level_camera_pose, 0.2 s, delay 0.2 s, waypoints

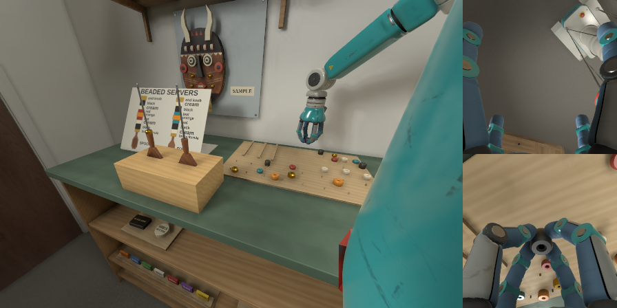R 297 214 568, 0 100 0, -6 0 -100, 14, tips 0 -14 122, 16 0 123, 0 14 123, -12 0 123. L -390 -173 37, 0 100 0, 66 0 75, 126, tips 0 73 123, 73 0 123, 0 -73 123, -73 0 123. Base. Head -49 26. Camera 1101, 0 44 90, 100 0 0
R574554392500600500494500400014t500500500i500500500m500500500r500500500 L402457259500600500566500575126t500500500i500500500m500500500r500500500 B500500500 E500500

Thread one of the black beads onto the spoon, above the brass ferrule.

R553541386500600500500500400001t500510494i484500491m500483491r517500490 E501500
